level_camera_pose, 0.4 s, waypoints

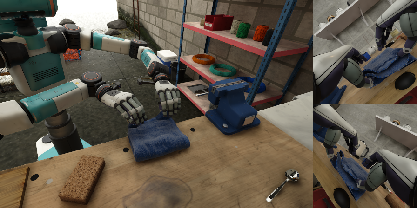R -54 360 412, 54 73 -42, 58 -68 -45, 47, tips 15 16 122, 21 79 123, 4 79 123, -12 79 119, -28 81 107. L 37 360 447, 12 73 -67, -13 68 72, 58, tips 15 -11 122, 21 -83 123, 4 -84 123, -13 -84 119, -28 -86 105. Camera 566, 1 58 82, 100 -2 0
R487590353554573458558432455047t500500500i500500500m500500500r500500500l500500500 L509590362512573433487568572058t500500500i500500500m500500500r500500500l500500500

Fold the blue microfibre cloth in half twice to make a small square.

R486590353554573458558432455048
